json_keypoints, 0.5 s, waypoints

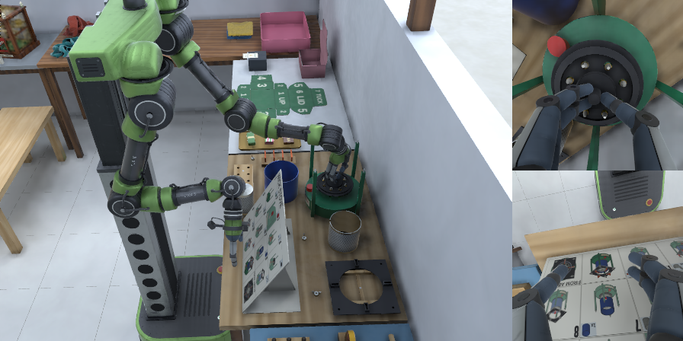R 270 -288 139, 0 0 -100, 9 100 0, 87, tips 0 -53 146, 12 52 147, -12 52 147. L 665 67 128, -7 -3 -100, 79 60 -7, 10, tips 0 12 144, 12 -15 147, -12 -15 146. Base. Camera 355 -1271 1327, 0 76 -65, 100 -3 -4
{"right": {"points": [270.1, -288.1, 259.4, 265.3, -341.8, 139.5, 274.6, -234.8, 139.3], "thumb": [0.0, -52.6, 145.7], "index": [11.5, 51.8, 146.8], "middle": [-11.5, 51.8, 146.8]}, "left": {"points": [673.0, 69.8, 247.6, 676.8, 75.9, 126.9, 652.9, 57.7, 129.0], "thumb": [0.0, 12.5, 144.5], "index": [11.5, -15.0, 146.8], "middle": [-11.5, -14.5, 145.9]}, "base": [0.0, 0.0, 0.000]}

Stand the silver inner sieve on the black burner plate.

{"right": {"points": [260.6, -196.0, 262.3, 275.7, -246.2, 141.6, 253.6, -140.4, 143.2], "thumb": [0.0, -52.9, 145.7], "index": [11.5, 52.4, 146.7], "middle": [-11.5, 52.4, 146.7]}, "left": {"points": [669.1, 73.4, 297.5, 680.0, 84.8, 176.2, 641.7, 55.8, 179.5], "thumb": [0.0, 23.0, 145.0], "index": [11.5, -22.1, 146.6], "middle": [-11.5, -21.9, 146.9]}, "base": [0.2, -0.1, 0.000]}
